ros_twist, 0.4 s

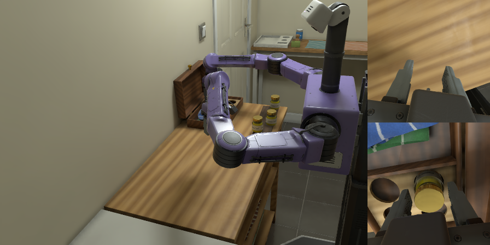R 618 -456 871, 0 0 -100, 100 -5 0, 60. L 464 72 972, 13 -10 -99, -61 -80 0, 49. Base. Camera 103 1284 1642, 33 -83 -45, -94 -34 -7

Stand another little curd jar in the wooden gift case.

right_twist: {linear: {x: -0.034, y: -0.007, z: 0.090}, angular: {x: 0.00, y: 0.00, z: 0.00}}
right_gripper: {position: 0.060}
left_twist: {linear: {x: 0.000, y: 0.000, z: 0.000}, angular: {x: 0.00, y: 0.00, z: 0.00}}
left_gripper: {position: 0.049}
cmd_vel: {linear: {x: 0.000, y: 0.000}, angular: {z: 0.000}}
